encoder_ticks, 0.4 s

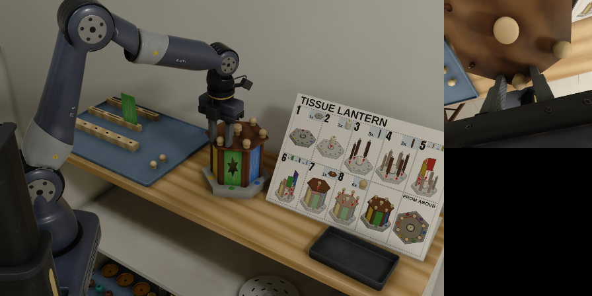R joints 63 31 78 0 71 -27, 271 -422 165, 0 -1 -100, -60 -80 0, 38. Torso joints 422. Base. Camera -862 -384 842, 85 -3 -53, -3 -100 1
2770,2399,2933,2049,2855,1744,38,422,0,0,2048

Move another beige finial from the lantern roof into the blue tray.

2770,2400,2931,2049,2857,1743,0,422,0,0,2048
